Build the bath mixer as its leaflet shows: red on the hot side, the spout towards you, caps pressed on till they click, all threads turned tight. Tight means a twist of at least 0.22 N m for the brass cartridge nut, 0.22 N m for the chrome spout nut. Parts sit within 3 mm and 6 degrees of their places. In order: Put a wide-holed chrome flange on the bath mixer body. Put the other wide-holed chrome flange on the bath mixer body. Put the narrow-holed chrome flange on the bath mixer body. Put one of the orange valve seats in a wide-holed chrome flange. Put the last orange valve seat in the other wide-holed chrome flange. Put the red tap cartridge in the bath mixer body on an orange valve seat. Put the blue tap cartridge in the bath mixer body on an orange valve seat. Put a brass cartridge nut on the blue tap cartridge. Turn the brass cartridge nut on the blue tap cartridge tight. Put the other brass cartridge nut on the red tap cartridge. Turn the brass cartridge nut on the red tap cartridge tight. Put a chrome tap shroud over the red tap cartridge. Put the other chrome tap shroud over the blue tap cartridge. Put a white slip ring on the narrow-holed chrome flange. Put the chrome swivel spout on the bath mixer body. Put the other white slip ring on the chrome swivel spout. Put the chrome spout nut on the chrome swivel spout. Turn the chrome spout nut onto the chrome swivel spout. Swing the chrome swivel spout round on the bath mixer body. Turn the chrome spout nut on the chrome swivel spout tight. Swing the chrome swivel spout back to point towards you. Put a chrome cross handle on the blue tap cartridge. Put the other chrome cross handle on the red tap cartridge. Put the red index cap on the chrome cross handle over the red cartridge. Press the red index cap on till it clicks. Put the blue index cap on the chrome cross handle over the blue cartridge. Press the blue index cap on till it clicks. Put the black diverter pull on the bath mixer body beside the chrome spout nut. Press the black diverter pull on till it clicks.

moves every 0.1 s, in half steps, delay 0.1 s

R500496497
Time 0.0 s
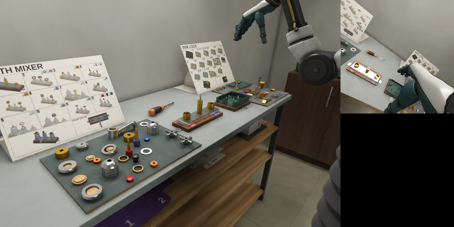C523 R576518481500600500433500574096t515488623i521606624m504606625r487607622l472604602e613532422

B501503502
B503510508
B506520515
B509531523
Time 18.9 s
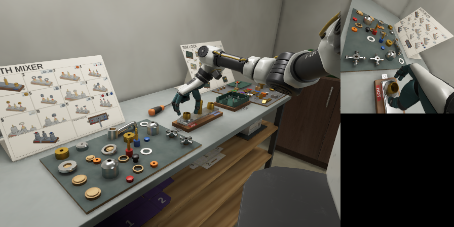C523 R519586468501600499400501491054t515512625i524580625m507581625r490542557l478542551e581532404

R501428496i499500500r500499505l501498505
R501446496r500499505
R501466496l501499504
R501482496r500500502
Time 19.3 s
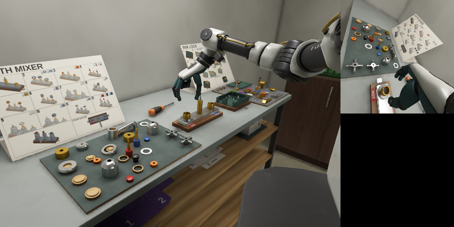C523 R519572468501600499400501491054t515512625i524581625m507581625r490540563l479539557e585524406

Rr500500501
Rr500500501
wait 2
Rt499497500i499504501m499495499
Rt500490501i497512501m498482489
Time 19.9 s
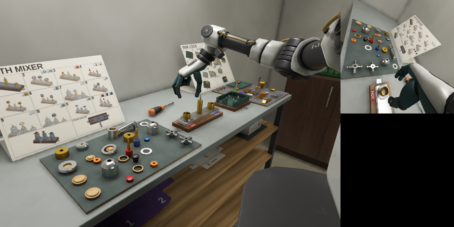C523 R519570468501600499400501491053t515512625i523581625m507581625r490540566l479539559e585523406

Rt500482500i494519500m499469472
Rt500479498i493519497m500470458
Ri495512497m502482466
Rt500492498
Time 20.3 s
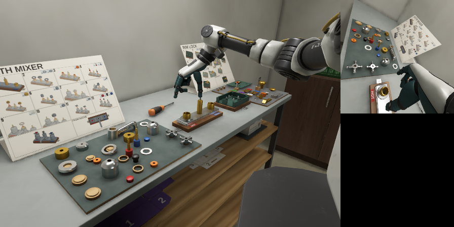C523 R519570468501600499400501491065t515496625i518601626m505550597r490540566l479539559e585523406

Rm500498493
Rm500500494
Rm500500496
hold
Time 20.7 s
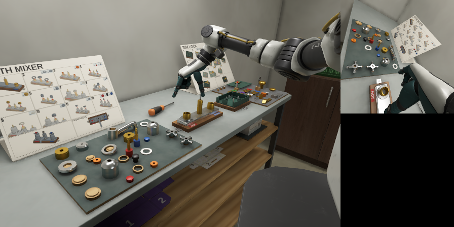C523 R519570468501600499400501491070t515488623i516603625m506543578r490540566l479539559e585523406

R500494494t500510502i499495501
R493484490500502500500t500516500i499488501
R482474482500508500500t500516498i500488500
R456484462503520500500t500511493i500493499
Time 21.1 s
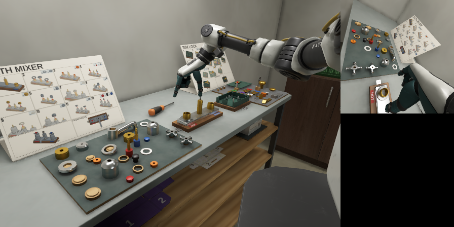C523 R517568467501600499400501492054t515500624i515594627m506544575r490540566l479539559e586523406

R433500442503532500500t500507492i500492489
R419512428501536501500t500503495i500495493
R416512428500538503500t500504493i500497492
R414514428500538503500t500502497i500500498
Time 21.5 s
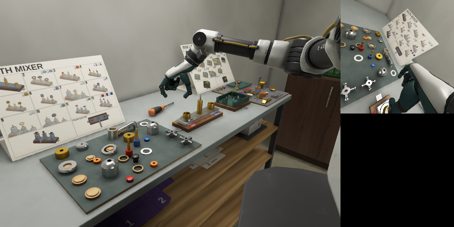C523 R503569455501600500401501514040t515509616i515584618m506544575r490540566l479539559e591522405

R414512431500538500500t500505498i501496500m500500499r500500499l500500499
R415510432500538500500t500501498i500498496r499500500l500500501
R415510432501540501500t500504498i500497499l500500499
R416512431503538500500t500506498i500495499m500500497r500501498l500500498
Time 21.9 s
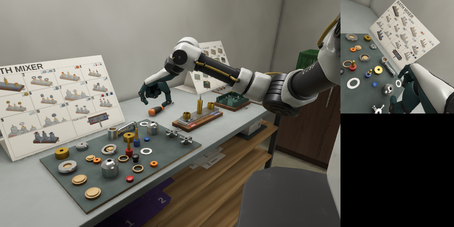C523 R485572441500600499409500541034t516513612i515581615m506544574r490540566l479539559e577545397

R416512431501538499500t500498500i500501498m500500501r500500501l501500500
R418512432500538500500m500500501r500500501l500500501
R419514434501538499500
R421516435501538499500
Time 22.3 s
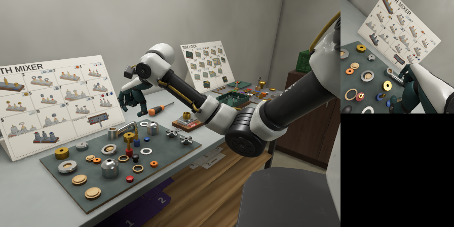C523 R467575427499600499424499565035t516513612i515581613m506544574r490540566l479539559e549563377

R426518438501536499500
R445532451501526499500
R462548465501516499500
R482556482
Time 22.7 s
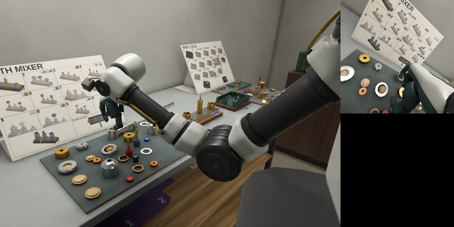C523 R453581416500600500440500580036t516512612i515582612m506544574r490540566l478539559e529566357

R494552494
R501540499
R501524499
R500508497
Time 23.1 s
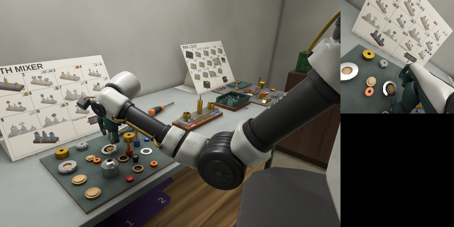C523 R451592415500600500442500581036t516512612i515582612m506544574r490540566l478539559e529567353

hold
hold
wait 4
R503496500
hold
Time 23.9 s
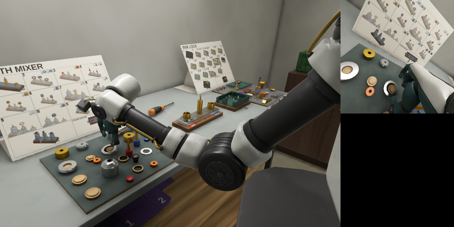C523 R451593414500600500442500581036t516512612i515582612m506544574r490540566l478539559e530568352

hold
hold
R499502496506502494500
R496508493510502487500
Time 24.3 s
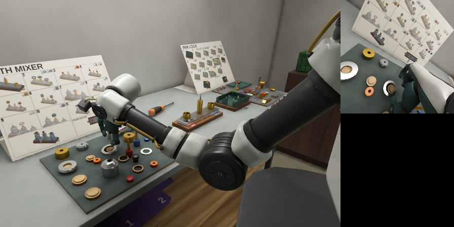C523 R451593415500600500442500581036t516512612i515582612m506544574r490540566l478539559e530568353

R493514493514500483500
R493516493517500483500
R497520494514500486500
R501522496508498491500
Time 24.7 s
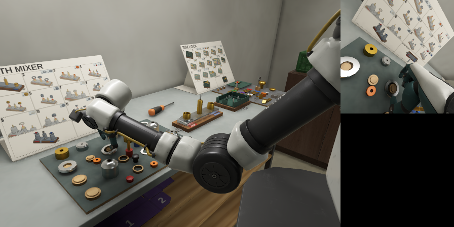C523 R451596414511599509442499582036t516512612i515582612m506544574r490540566l478539559e526566349

R503524500504498496500
R506522500501500499500t501505495i501495495
R503512500
R503504500i500495496
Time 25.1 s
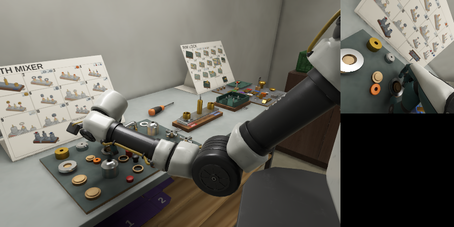C523 R451601414515598513442498581034t516513611i516581611m506544574r490540566l478539559e525567347

R501502499t500504498i500496499
R501502499t500501500i500499500
R500502497t500505499i501495499m500500499r500500499l501500499
Rm500500497r500500497l501500498
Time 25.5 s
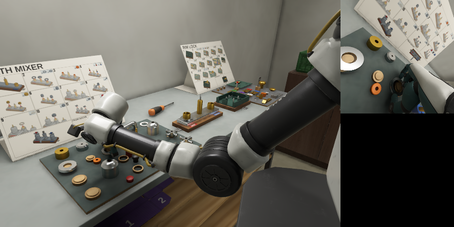C523 R451602415515598513442498581029t516517607i516577608m506544574r490540566l478539559e526567347

Rt500506499i501493498l501500497
Rt500507499i501492498m500500497r500500497
Rm500500497r500501497l500500498
Rt500508498i501491497l500501498
R501498499t500509498m500500497r500501498
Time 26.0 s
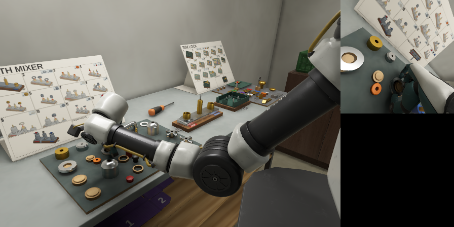C523 R451602415515598513442498581029t516517607i516577608m506544569r490540562l479539556e526567347

R501478499t501510498i502490497r500501498l500501498
R501452499
R503416500t500511497i502488496m500500499r500501498
R508396503500502500500
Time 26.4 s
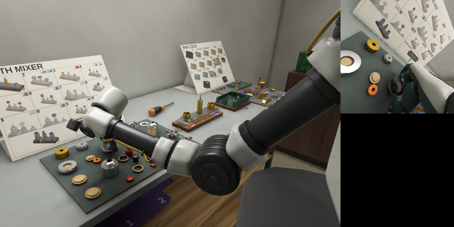C523 R451599415515598513442498581028t517517607i516577608m506544567r490541560l478541554e525566348

R527398518497508503500t500512497i501487496m500501498l500500499
R550418538494512508500
R568448556492518514500t500514496i502486496r500501498l500501499
R582470568489522517500
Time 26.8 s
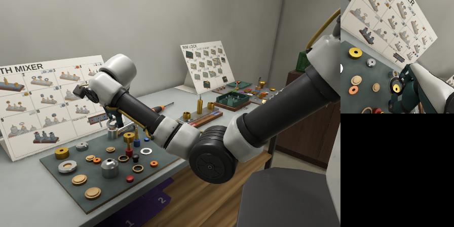C523 R458578421511599510447498585028t517517608i516577608m506545565r490542559l478541553e525564354

R589482572487524516500t500515495i502485495m501500499l501501499
R585484571489524514500
R585484571493524510500t500515495i503484494m500500498r500500499l500500499
R584482566499524504500
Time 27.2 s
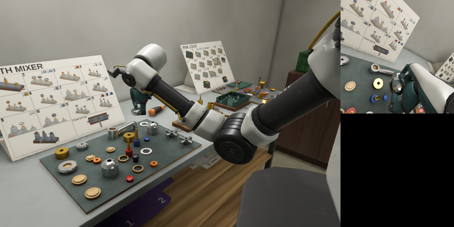C523 R476575436501600500463500593028t517518608i516577608m507545564r490543557l479542552e541564371

R584482566500524500500
R582482568500524500500
R584482569500524500500
R584484569501524499500
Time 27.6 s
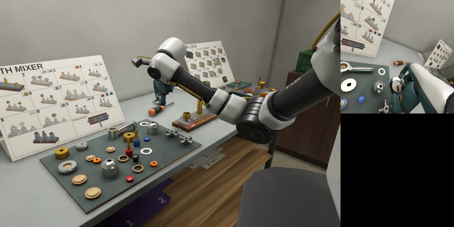C523 R493572451500600499480500598028t517518608i517577608m506545563r490543556l478542551e558559385

R584484569501524499500
R584482569500524500500
R586482569500524500500
R586486569500524500500
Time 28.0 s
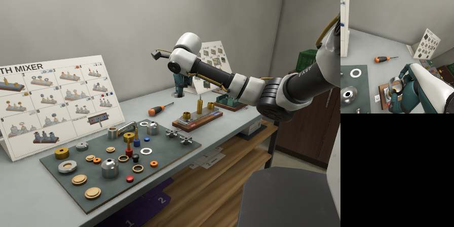C523 R511570466500600499498501600028t517518608i517577608m506545563r490543556l478542551e573548395

R584492566501524499500
R584496569503524500500
R584502569503524500500
R582508568500524500500
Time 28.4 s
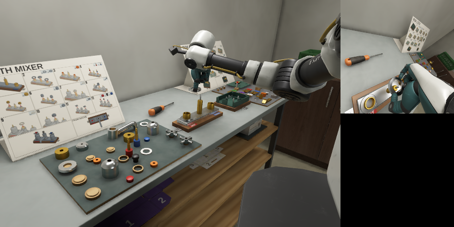C523 R529569482500600500515500599028t517518608i517577608m506545563r490543556l478542551e584536401

R577514562500524500500
R569514555501522499500
R555518541501516499500
R538520530501508499500
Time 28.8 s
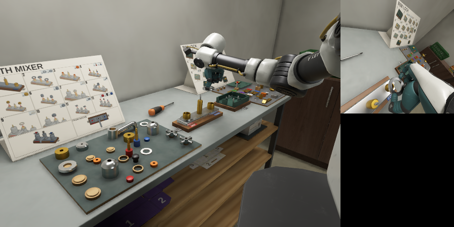C523 R545573495500600499532501595028t517518608i517577608m506545563r490543556l478542551e583534403

R520522514
R507518501
hold
R500500494
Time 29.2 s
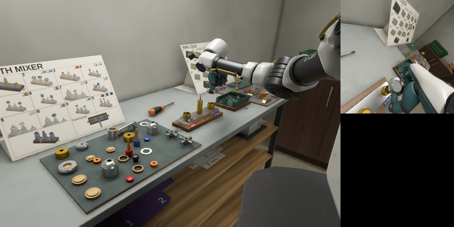C523 R549578498500600500533500594028t517518608i517577608m506545563r490543556l478542551e579535402

hold
hold
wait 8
R500494494
hold
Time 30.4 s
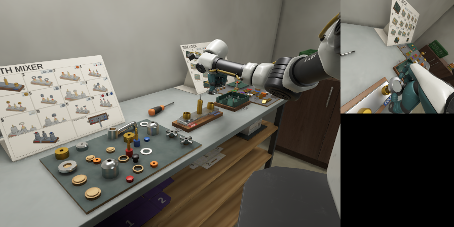C523 R549578498500600500533500594028t517518608i517577608m506545563r490543556l478542551e579536402

hold
hold
R504518496499500504500
R504540496499500507500
R503550494499502507500
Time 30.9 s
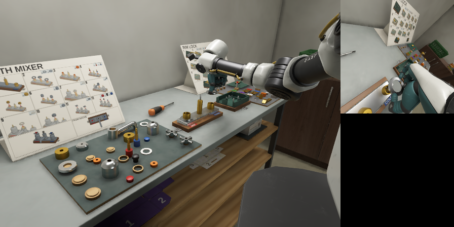C523 R548578498500600500533500594028t517518608i517577608m506545563r490543556l478542551e580536402

R501544496499502507500
R501532496500500506500
R501520496
R501516496
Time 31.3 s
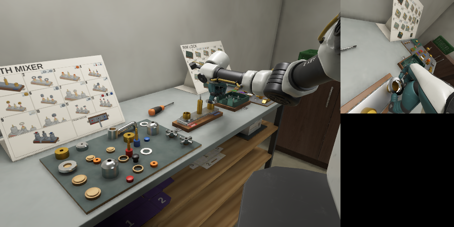C523 R549589498494600498534503594028t517518608i517577608m506545563r490543556l478542551e578539401

R500518494
R500520494
R501518496500500500500
R501510496
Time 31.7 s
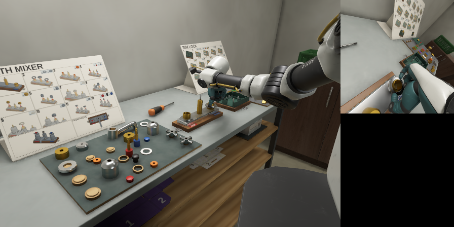C523 R549594498494600499534503594028t517518608i517577608m506545563r490543556l478542551e577541400

Rt499511496i501487496
R501492496t500504499i501496499
R501490496t500499500i500501500
Rt500496502i500503503
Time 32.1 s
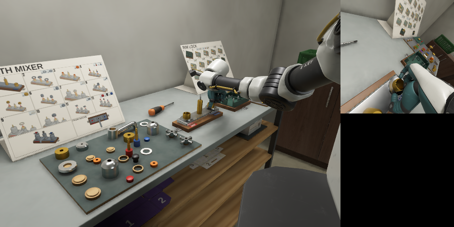C523 R549596498494600498534503594028t517518608i516577608m506545563r490543556l478542551e575542399

R501494496t499495503i499505505
Rt499495504m500499504r500498502l501499502
Rm500500506r500499504l500499503
Rt499499501i499500500m500500506r500499503
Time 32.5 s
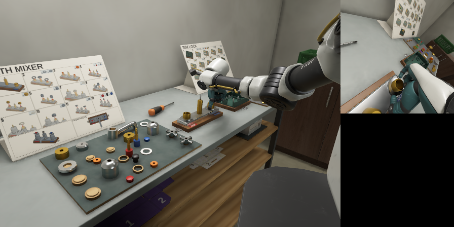C523 R549595498494600498534503594035t516513611i516582613m506544564r490542557l478541552e576542399

Rm500500506r500499506l501499505
R501492496m500499505
R501476496m500499504r500499505l501499504
R501456496m500500502
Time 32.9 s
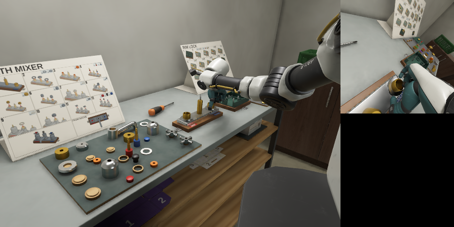C523 R549595498494600498534503594036t515512612i515582613m506544572r490540563l479540557e576542399

R501430496
R501412496r500500501l500500501
R501410496
R501422496
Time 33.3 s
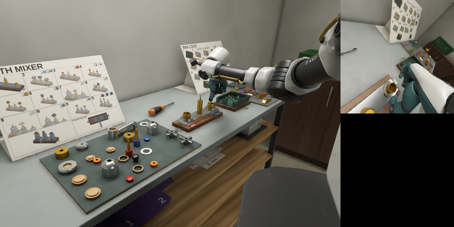C523 R549583498494600499534503594036t515512612i515582613m506544574r490540566l479539559e582536402

R501442496
R501460496
R501478496
hold
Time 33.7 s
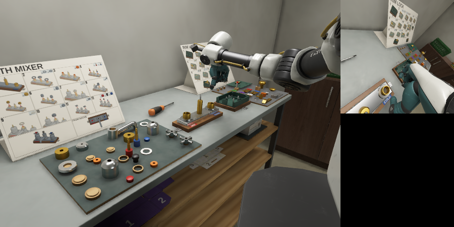C523 R549570498494600499534503594036t515512612i515582613m506544574r490540566l479539560e585529404

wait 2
Rt500498503i501503504m500500505
Rt503491509i503511510m499504522
Rt503484511i503519511m499527543
Rt498480508i505519506m500552544
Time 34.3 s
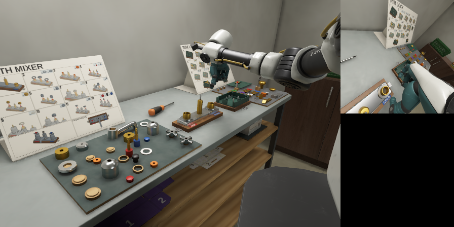C523 R549570498494600498534503594041t516509615i516587618m506543581r490540566l479539560e585529404

Rt499485503i506509502m501556527
Rt499493500i505504500m501536507
Rt500497499i503501500m501517500
hold
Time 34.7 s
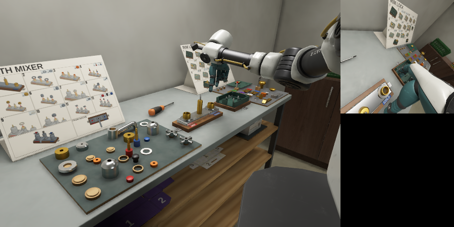C523 R549570498494600498534503594096t516489623i522605624m506600625r490540566l479539560e585529404

Rt499499500
hold
R499494493t500513501i500490501m500492500
R490482484t500512501i500484501m500488500
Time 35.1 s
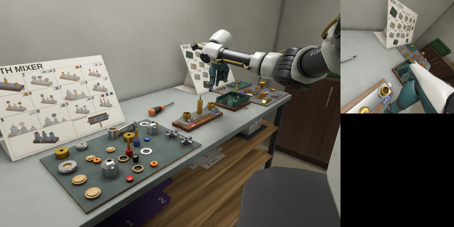C523 R549570498494600498534503594096t515487623i523606624m506606625r490540566l479539560e585529404

R476472473501498499500t500514501i500486501m500488500
R449478452501494496500i500489500m500488500
R428492431501492496500t500511500i500495500m500489500
R416498422500492497500t500501499i500496500m500495500
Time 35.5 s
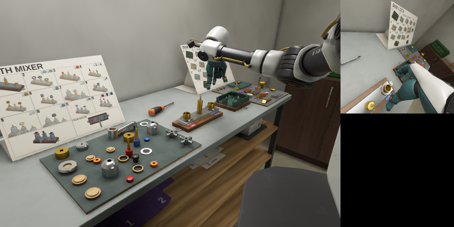C523 R543567493496600499532502595073t515502626i523589626m506592625r490540566l479539560e586529404

R416498422500490497500t500501498m500496500
R414500422501490496500t500498500i500497500m500497500
R418504424501492496500t500508500i500493500m500493499r500500498l500500498
R416506425500492497500t500502500i500499500m500498500r499500500l501500500
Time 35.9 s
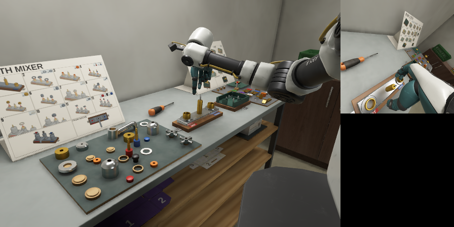C523 R525567477499600500525500597063t515506625i523585626m506585625r490540566l479539560e579540400

R416506425499490499500t500513499i500495499m500495499r500500498l500500499
R415508424500490500500t500499500i500504500m500504501r500500501l500500501
R418508424500492500500
R419510425500492500500
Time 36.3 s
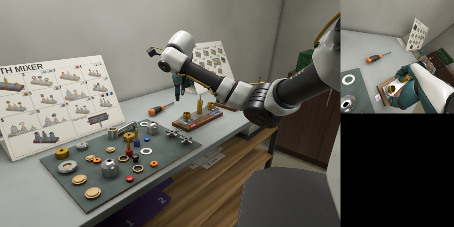C523 R507569461500600500519500598050t515515625i523580625m506580625r490540565l479539559e562553391

R418510424500492500500m500501500
R418510424500490500500
R418510424500490500500
R419510425500492500500
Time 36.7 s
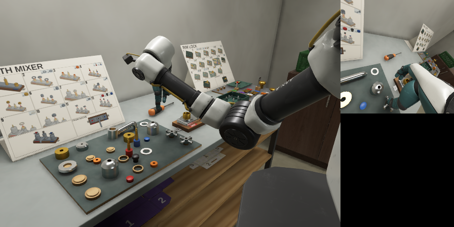C523 R490572446500600500513500599060t515510625i523584626m506584625r490540566l478539559e544560378

R419510425500492500500
R418510427500492500500
R419512425500492500500
R418514424499490501500
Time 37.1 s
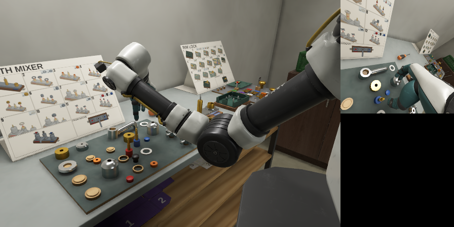C523 R472575430500600500507500600060t515509625i523585626m506584625r490540566l478539559e529562363

R418516424499490501500
R421520427501492501500
R421524427501492501500
R421528427500492500500
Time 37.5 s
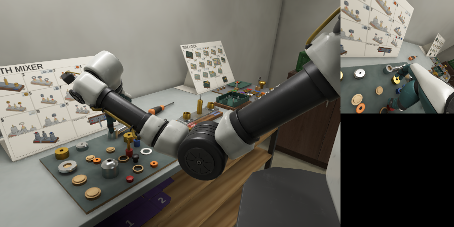C523 R454579415500600500501500600060t515509625i523585626m506584625r490540566l478539559e517560350

R423528429500492500500
R428528434499492501500
R436524439500492503500
R448520451501494501500
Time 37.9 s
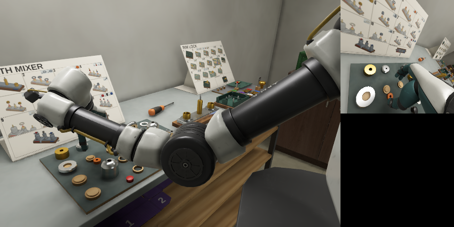C523 R438585400500600500495500600060t515509625i523585626m506584625r490540566l478539559e509555340

R459516459500496500500
R472508472
R483504480499498501500
R493500490
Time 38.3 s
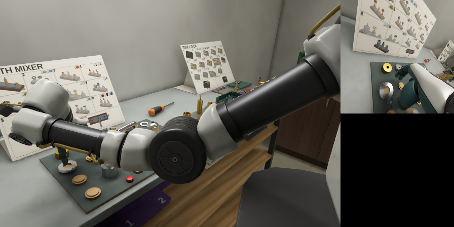C523 R428589392500600500491500600060t515509625i523585626m506584625r490540566l478539559e504550336

hold
hold
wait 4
R501498499
hold
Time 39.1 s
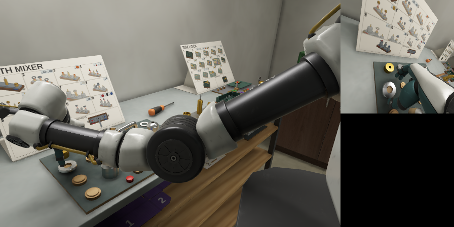C523 R427590391500600499491501600060t515509625i523585626m506584625r490540566l478539559e504549335

hold
R501498499
R500510497
R499524496
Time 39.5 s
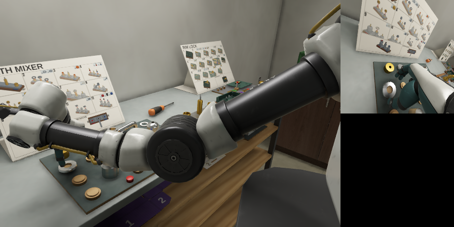C523 R427591391500600499491500600060t515509625i523585626m506584625r490540566l478539559e504549336

R499530496
R500528497
R503522497
R503516497
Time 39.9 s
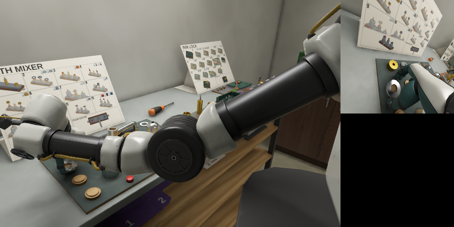C523 R426597391500600499491501600060t515509625i523585626m506584625r490540566l478539559e504549336

hold
hold
R500496497
Rt500503500i500496500m500495500
hold
